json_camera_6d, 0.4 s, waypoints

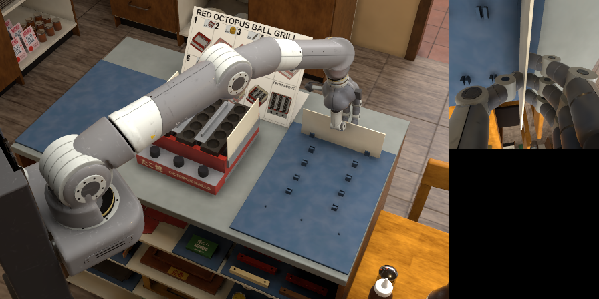R 360 -81 1738, 23 63 74, 44 -75 50, 0, tips 0 -11 175, 30 9 177, 0 9 177, -30 10 178. Base. Camera 2146, -1 -70 -72
{"arm": {"position": [0.360, -0.081, 1.738], "rotation": [-0.868, -0.207, 0.451, 0.438, -0.748, 0.499], "gripper": 0.000, "thumb": [0.000, -0.011, 0.175], "index": [0.030, 0.009, 0.177], "middle": [0.000, 0.009, 0.177], "ring": [-0.030, 0.010, 0.178]}, "base": [0.000, 0.000, 0.000]}

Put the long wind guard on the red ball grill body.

{"arm": {"position": [0.360, -0.083, 1.736], "rotation": [-0.867, -0.207, 0.452, 0.438, -0.748, 0.498], "gripper": 0.000, "thumb": [0.000, 0.016, 0.159], "index": [0.030, -0.004, 0.171], "middle": [0.000, -0.005, 0.171], "ring": [-0.030, -0.006, 0.170]}, "base": [0.000, 0.000, 0.000]}
